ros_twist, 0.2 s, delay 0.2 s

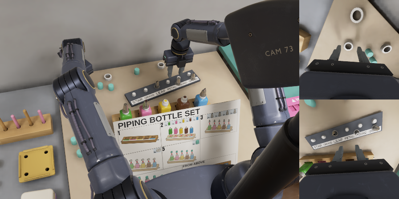R 611 -138 117, 0 0 -100, 1 -100 0, 38. L 685 252 43, 0 0 -100, 50 -86 0, 52. Base. Camera -133 235 951, 59 -21 -78, -28 -96 5

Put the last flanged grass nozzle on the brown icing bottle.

right_twist: {linear: {x: 0.033, y: -0.041, z: -0.085}, angular: {x: 0.00, y: 0.01, z: 0.00}}
right_gripper: {position: 0.038}
left_twist: {linear: {x: 0.000, y: 0.000, z: 0.000}, angular: {x: 0.00, y: 0.00, z: 0.00}}
left_gripper: {position: 0.052}
cmd_vel: {linear: {x: 0.000, y: 0.000}, angular: {z: 0.00}}
